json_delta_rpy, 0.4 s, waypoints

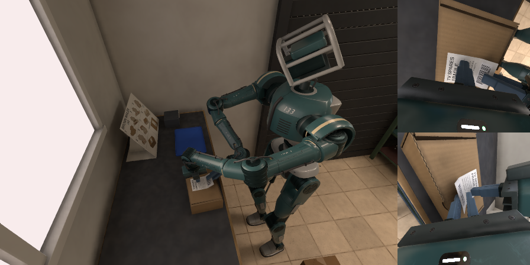R 462 39 104, 77 -3 -64, 64 -3 77, 14. L 524 23 95, -12 -11 -99, -99 4 12, 0. Base. Camera 610 671 944, -13 -76 -64, -97 22 -6

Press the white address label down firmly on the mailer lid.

{"right": {"position": {"x": -13.6, "y": 0.7, "z": 9.0}, "rotation": {"roll": 0.1, "pitch": 0.1, "yaw": 0.0}}, "left": {"position": {"x": 0.0, "y": 0.0, "z": -5.0}, "rotation": {"roll": -0.1, "pitch": 0.0, "yaw": -0.1}}}
